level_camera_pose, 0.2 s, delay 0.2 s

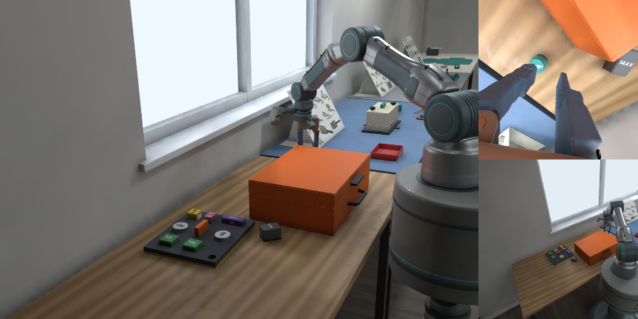R 231 600 1818, -1 100 0, -100 -1 -3, 39. Base. Camera 685, -1 32 95, 100 3 0
R558650704499600500400499497039 B500500500

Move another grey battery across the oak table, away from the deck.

R535649699499600500400499495053
